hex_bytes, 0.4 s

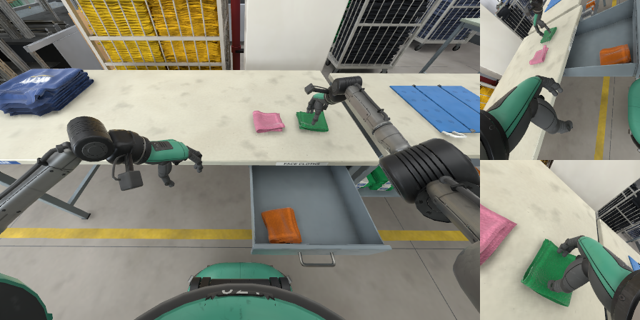R 323 446 596, -1 100 1, 8 -1 100, 64, tips 15 7 125, 24 86 126, 6 86 126, -10 40 66, -21 39 60. L -156 382 244, 0 100 -1, -76 -1 -64, 67, tips 15 -6 124, 24 -88 125, 6 -88 125, -10 -40 66, -21 -39 60. Base. Head 0 45. Camera 1283, 0 79 61, 100 0 0

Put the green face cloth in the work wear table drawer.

80C7F581280080080054D80080080080080080080080080080080080080080080080C8008088008008004D7800800800800800800800800800800800800800800800800800800800800
